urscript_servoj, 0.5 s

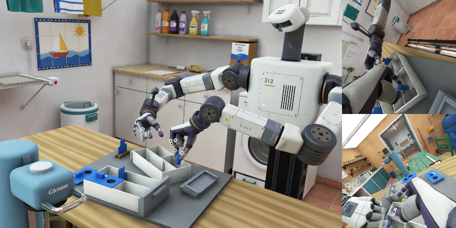R joints -16 73 3 112 136 -18 7, 518 -301 147, 25 92 -30, 97 -25 6, 19, tips 15 23 124, 15 71 126, 6 44 74, -10 41 66, -21 40 59. L joints 69 1 -70 81 76 -65 -44, 505 -200 93, 29 -12 -95, 34 94 -1, 4, tips 15 -34 124, 16 -61 125, 7 -45 63, -10 -42 56, -22 -42 51. Torso joints 673. Base. Camera 1386 418 541, -77 -58 -27, -61 79 4
servoj([-0.2748, 1.2704, 0.0609, 1.9552, 2.3815, -0.3115, 0.1256]) # right
rq_move(204) # right
set_thumb([0.015, 0.023, 0.124]) # right
set_index([0.015, 0.071, 0.126]) # right
set_middle([0.006, 0.044, 0.074]) # right
set_ring([-0.010, 0.041, 0.066]) # right
set_little([-0.021, 0.040, 0.059]) # right
servoj([1.2024, 0.0111, -1.2200, 1.4086, 1.3256, -1.1293, -0.7667]) # left
rq_move(243) # left
set_thumb([0.015, -0.034, 0.124]) # left
set_index([0.016, -0.061, 0.125]) # left
set_middle([0.007, -0.045, 0.063]) # left
set_ring([-0.010, -0.042, 0.056]) # left
set_little([-0.022, -0.042, 0.051]) # left
set_torso([0.673])
set_base([0.000, 0.000, 0.0000])

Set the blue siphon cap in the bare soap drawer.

servoj([-0.2740, 1.2705, 0.0598, 1.9557, 2.3810, -0.3108, 0.1262]) # right
rq_move(205) # right
set_index([0.015, 0.071, 0.125]) # right
servoj([1.2029, 0.0047, -1.2262, 1.3963, 1.3280, -1.1373, -0.7756]) # left
rq_move(255) # left
set_thumb([0.016, -0.046, 0.121]) # left
set_index([0.017, -0.049, 0.121]) # left
